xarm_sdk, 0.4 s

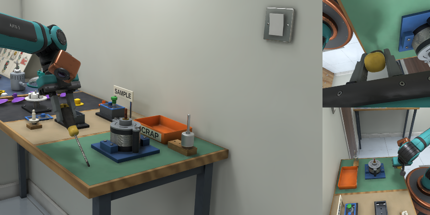R 542 14 112, -14 -43 -89, 95 -30 0, 32. Camera -278 -803 442, 83 51 -25, 53 -85 4
arm.set_servo_cartesian([541.6, 13.9, 112.4, -180.0, 26.8, 72.3])
arm.set_gripper_position(247)

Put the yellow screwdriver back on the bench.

arm.set_servo_cartesian([553.5, 51.8, 41.4, -180.0, 24.4, 72.3])
arm.set_gripper_position(223)
